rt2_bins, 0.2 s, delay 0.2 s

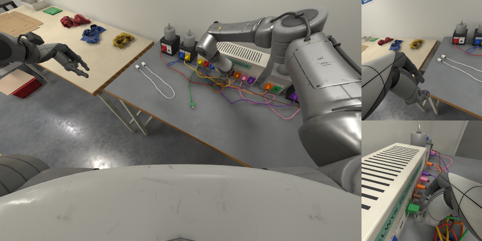R 730 -267 876, 40 -25 -88, -54 -84 0, 13, tips 15 30 134, 17 71 135, 7 47 80, -11 43 71. L 529 391 1049, 9 -33 -94, -97 -26 0, 11, tips 15 -31 135, 17 -70 136, 7 -47 81, -11 -43 72. Base. Head 0 62. Camera 120 2 1390, 47 0 -88, 0 -100 0

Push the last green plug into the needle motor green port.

0 118 135 138 128 128 128 222 128 128 128 128 128 128 128 128 128 128 128 128 128 128 128 128 128 128 228 128 128 128 128 128 128 128 128 128 128 128 128 128 128 128 128 128
